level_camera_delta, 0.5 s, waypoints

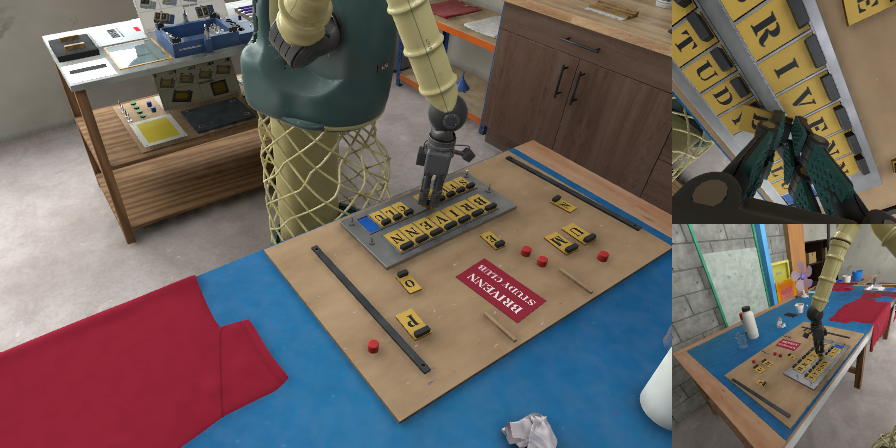R 232 766 1035, -7 100 -1, -22 -3 -98, 11. Base. Camera 845, 0 64 77, 100 0 0

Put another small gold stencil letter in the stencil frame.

R379500446497422503489 B500500500
